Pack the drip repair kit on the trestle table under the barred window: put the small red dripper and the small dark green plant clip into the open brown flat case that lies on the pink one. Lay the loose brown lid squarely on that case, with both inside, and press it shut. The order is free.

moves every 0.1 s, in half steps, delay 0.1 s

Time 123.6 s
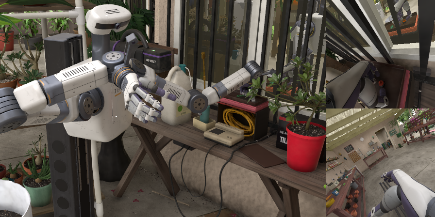C521 R504589496588535469469493405096t515488623i521606624m504606625r487607622l472604602e401596496 L617677753510599501506500400021t517479607i517428608m506457573r490460565l478461559e541661702

L498468499
L495452496
L491442490
L484440481
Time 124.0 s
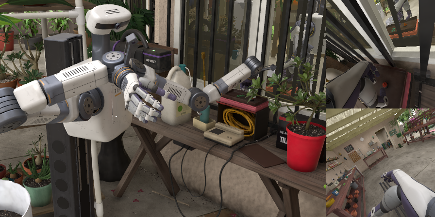C521 R504589496588535469469493405096t515488623i521606624m504606625r487607622l472604602e401596496 L617670753510599501506500400021t517479607i517428608m506456574r490459566l478460559e542659702

L484456481
L492478488
hold
hold
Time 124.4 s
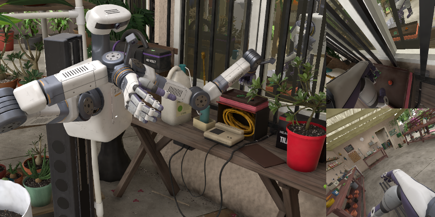C521 R504589496588535469469493405096t515488623i521606624m504606625r487607622l472604602e401596496 L614662750511599501506500400021t517479607i517428608m506456574r490459566l478460559e543657701

hold
hold
Lt500504505i499493504m499499505r500500501
Lt501518513i499474507m498488524r500500513l501502505
Lt500537512i502458506m497454540r497476542l499494530
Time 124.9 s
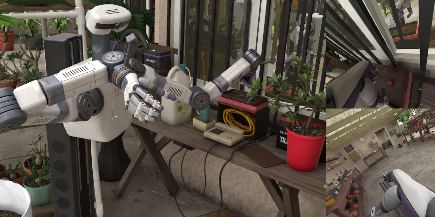C521 R504589496588535469469493405096t515488623i521606624m504606625r487607622l472604602e401596496 L614662750510599501506500400025t517481610i516424610m506456577r490460567l478460559e543657701

Lt498549498i504456498m498423530r495436546l495460545
Lt496540489i505467492m499425509r498418526l489422525
Lt498523487i504482492m501453493r500432499l490421496
Lt500508492l496454483
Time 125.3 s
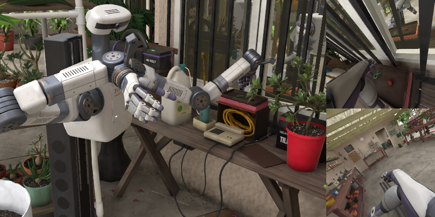C521 R504589496588535469469493405096t515488623i521606624m504606625r487607622l472604602e401596496 L614662750510599501506500400096t514531612i520375610m503379613r486392614l470407605e543657701

Lt501503496i501498498r501486493l501486488
L496500499t501497502i500506505m500504504r500501503l503501501
L489498489501506498500t500496504r500503504
L479498477504512495500t500496504m500505504r500505504l501501502
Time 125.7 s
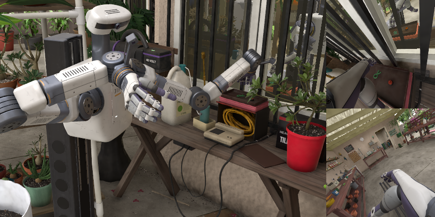C521 R504589496588535469469493405096t515488623i521606624m504606625r487607622l472604602e401596496 L614662750510599501506500400096t515535608i521373610m504372610r487372608l470380589e543657701

L464504461508518490500t500496504i500504503m500505504r500504502l501501501e461568496
L448512446511526487500i500501500m500501500
L437522436513530483500t500495503i500505503m500502501r500501501
L432526430513534483500t500499500i500501501m500501501
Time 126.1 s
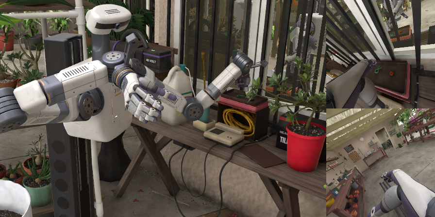C521 R504589496588535469469493405096t515488623i521606624m504606625r487607622l472604602e401596496 L606663741518598505492507401096t515530613i521378613m504376614r487377611l472382592e536669700

L431530427513534483500t500497501i500502501m500501501
L431532427513534483500t500490505i500505502m500504501
L433534428512534485500t500501500i500501500m500501500e398574487
L438540426511536489500t500497502i500502502m500502501e395564490
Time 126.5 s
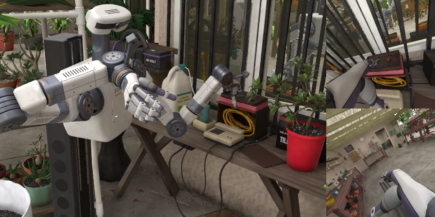C521 R504589496588535469469493405096t515488623i521606624m504606625r487607622l472604602e401596496 L593669727532594508470518406096t515524616i521382615m504379615r487377611l472383592e518689696

L450554422510536497500t500493503i500504502m500502501e399552490
L467568417509538505500t500503498i500497498m500499500
L501578423509536510500
L532584431510536512500i500494497
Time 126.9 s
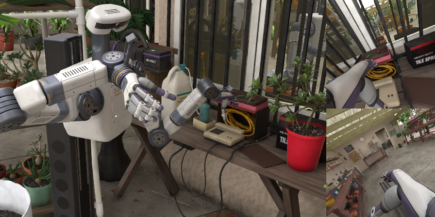C521 R504589496588535469469493405096t515488623i521606624m504606625r487607622l472604602e401596496 L584680711534594506448525418096t515523616i521382616m504380615r487377611l472383592e498699694

L563582445509532516500
L580578453507532522500m500499500
L591572462505530526500
L594568467505528527500e573470504
